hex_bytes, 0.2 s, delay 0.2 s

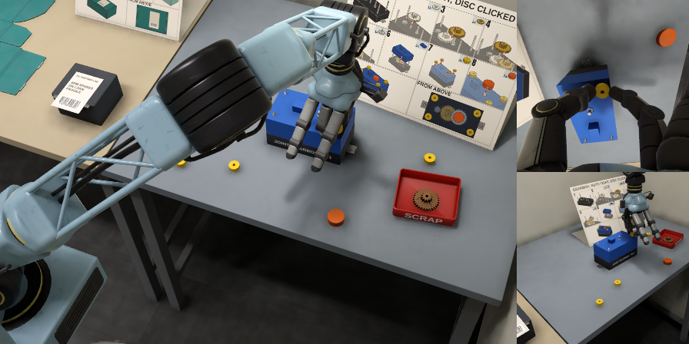R 91 1169 980, 0 100 0, -58 0 -82, 19, tips 0 -23 176, 30 126 156, 0 19 178, -30 126 155. Base. Camera 1291, -5 80 59, 100 6 0

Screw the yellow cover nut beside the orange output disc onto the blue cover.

8057FD810800800800F8C800800800800800800800800800800800800800800800
